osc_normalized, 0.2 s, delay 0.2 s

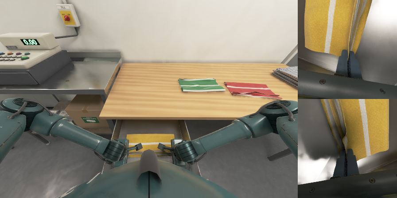R 323 -129 685, 31 5 -95, 95 0 31, 3. L 319 120 689, 29 -4 -96, -96 0 -29, 3. Base. Head 0 43. Camera 112 0 1283, 73 0 -68, 0 -100 0

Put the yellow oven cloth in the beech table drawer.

[-0.044, 0.002, 0.011, 0.004, 0.045, 0.005, 0.60, -0.046, 0.002, 0.011, -0.005, 0.058, -0.001, 0.59, 0.000, 0.000, 0.000, 0.000, 0.000]
